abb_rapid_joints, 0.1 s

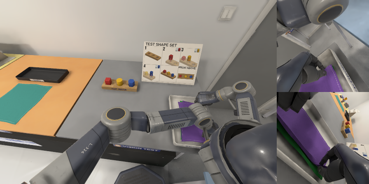R joints 94 51 -59 76 83 -96 -103, 373 -504 30, 27 -11 -96, 36 93 -1, 0, tips 16 40 122, 17 54 124, 7 45 63, -10 43 56, -22 41 51. L joints -51 74 -80 44 79 -49 -22, 202 -405 30, 9 -2 -100, 36 93 1, 0, tips 16 -51 123, 16 -65 125, 6 -46 64, -10 -43 56, -22 -42 51. Torso joints 529. Base. Camera 108 -26 589, 64 -19 -74, -29 -96 0
T_ROB_R: MoveAbsJ [94.4,50.7,-59.3,76.0,82.9,-95.8,-103.5], vmax, fine, tool0;
T_ROB_R: g_MoveTo 0.0;
T_ROB_R: Set_thumb [16.3,39.6,122.5];
T_ROB_R: Set_index [17.5,53.8,123.6];
T_ROB_R: Set_middle [6.6,44.9,62.7];
T_ROB_R: Set_ring [-10.0,43.4,55.6];
T_ROB_R: Set_little [-21.8,41.4,50.9];
T_ROB_L: MoveAbsJ [-50.9,73.6,-80.3,43.8,79.1,-48.6,-21.7], vmax, fine, tool0;
T_ROB_L: g_MoveTo 0.0;
T_ROB_L: Set_thumb [15.5,-51.4,123.3];
T_ROB_L: Set_index [15.5,-65.4,125.0];
T_ROB_L: Set_middle [6.1,-45.6,63.7];
T_ROB_L: Set_ring [-10.4,-42.8,55.8];
T_ROB_L: Set_little [-21.8,-41.6,51.1];
Set_torso [529.1];
Set_base [0.0,0.0,0.0];

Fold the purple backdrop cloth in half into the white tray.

T_ROB_R: MoveAbsJ [94.5,50.7,-59.3,76.2,82.8,-95.8,-103.4], vmax, fine, tool0;
T_ROB_R: g_MoveTo 0.5;
T_ROB_R: Set_thumb [17.0,48.6,118.9];
T_ROB_R: Set_index [18.5,44.8,120.1];
T_ROB_R: Set_middle [6.6,44.7,62.9];
T_ROB_R: Set_ring [-10.0,43.1,56.5];
T_ROB_R: Set_little [-21.4,41.4,50.9];
T_ROB_L: MoveAbsJ [-50.8,73.6,-80.2,43.9,79.1,-48.6,-21.7], vmax, fine, tool0;
T_ROB_L: g_MoveTo 0.5;
T_ROB_L: Set_thumb [16.5,-60.9,118.8];
T_ROB_L: Set_index [17.6,-52.5,121.0];
T_ROB_L: Set_middle [6.1,-44.8,63.7];
T_ROB_L: Set_ring [-10.5,-42.5,56.7];
T_ROB_L: Set_little [-21.3,-41.2,51.7];
Set_base [0.1,0.2,0.0];
